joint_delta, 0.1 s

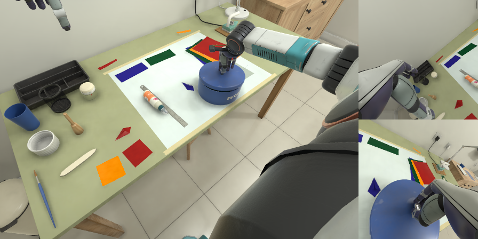R joints 15 66 -22 78 44 -55 49, 472 -589 118, -7 6 -100, 75 -65 -9, 12, tips 15 34 121, 21 61 123, 3 61 122, -12 57 120, -28 58 107. L joints 96 8 -75 89 57 -98 74, 548 -97 470, 0 0 -100, -100 0 0, 93, tips 15 10 122, 21 -103 119, 4 -105 123, -13 -106 119, -28 -102 98. Torso joints 480. Camera 93 -46 639, 45 -37 -81, -63 -78 0

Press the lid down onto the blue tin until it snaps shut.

R476503505516472520531488t502517493i499489497m501494498r500500500l500500500 L500500500501500500500500
